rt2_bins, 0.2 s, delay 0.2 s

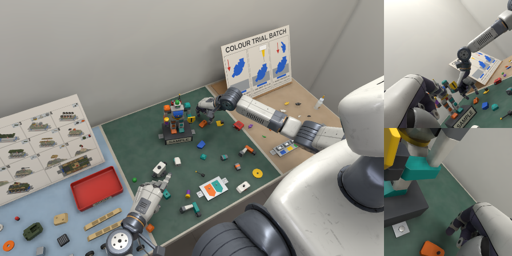R 659 -134 45, 1 0 -100, 96 30 0, 31, tips 15 15 124, 15 79 126, 6 44 74, -10 40 66, -22 39 60. L 382 204 150, 41 -57 -71, -41 58 -71, 72, tips 15 12 123, 15 -106 124, 6 -44 74, -10 -40 66, -21 -39 60. Base. Camera 40 340 960, 51 -34 -79, -50 -87 5

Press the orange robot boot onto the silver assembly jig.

0 129 126 114 128 129 126 192 128 131 128 128 125 128 128 128 128 128 128 128 128 128 128 128 128 128 128 128 128 64 128 128 128 128 128 128 128 128 128 128 128 128 128 128 128 128 128 128
